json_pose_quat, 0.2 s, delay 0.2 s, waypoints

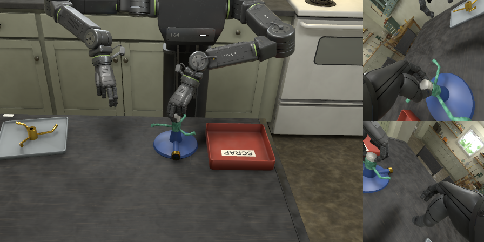R 483 -280 939, 0 0 -100, 95 31 0, 46, tips 13 10 104, 20 68 105, 5 69 105, -8 34 55, -17 33 50. L 484 -59 875, 0 0 -100, -79 62 0, 18, tips 12 -24 104, 21 -54 105, 5 -56 105, -9 -36 47, -18 -35 43. Base. Camera 1593 -93 1608, -83 4 -56, 2 100 4
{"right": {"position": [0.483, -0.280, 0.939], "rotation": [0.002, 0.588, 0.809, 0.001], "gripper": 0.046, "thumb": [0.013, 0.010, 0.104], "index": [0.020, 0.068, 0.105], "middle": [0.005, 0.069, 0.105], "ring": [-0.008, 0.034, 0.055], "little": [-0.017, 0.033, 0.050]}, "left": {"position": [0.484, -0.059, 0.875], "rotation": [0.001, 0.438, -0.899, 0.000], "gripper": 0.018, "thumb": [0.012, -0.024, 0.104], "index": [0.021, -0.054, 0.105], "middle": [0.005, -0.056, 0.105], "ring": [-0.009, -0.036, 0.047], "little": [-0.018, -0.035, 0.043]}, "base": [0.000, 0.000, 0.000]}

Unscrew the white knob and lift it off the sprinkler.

{"right": {"position": [0.483, -0.281, 0.939], "index": [0.020, 0.067, 0.106], "ring": [-0.008, 0.034, 0.056], "little": [-0.018, 0.033, 0.050]}, "left": {"position": [0.485, -0.059, 0.875], "rotation": [0.003, 0.763, -0.647, -0.002], "gripper": 0.003, "thumb": [0.018, -0.048, 0.094], "index": [0.018, -0.042, 0.101], "middle": [0.004, -0.043, 0.100], "ring": [-0.008, -0.036, 0.047], "little": [-0.017, -0.033, 0.044]}}
